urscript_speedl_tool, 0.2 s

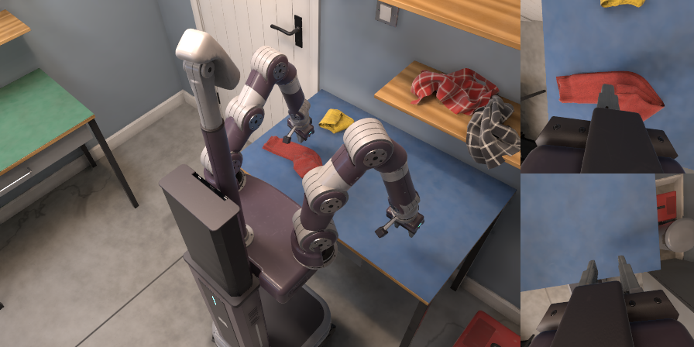R 340 1154 729, 22 95 21, 70 0 -72, 40. L 51 1220 1204, 4 95 30, 67 20 -72, 0. Base. Camera 2066, -7 76 65, 100 9 0

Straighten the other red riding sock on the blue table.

speedl(in_tool([0.000, 0.000, 0.000, 0.00, 0.00, 0.00]), a=5) # right
rq_move(147) # right
speedl(in_tool([-0.053, 0.005, -0.014, -0.02, -0.32, 0.12]), a=5) # left
rq_move(255) # left
set_base([0.000, 0.000, 0.00])
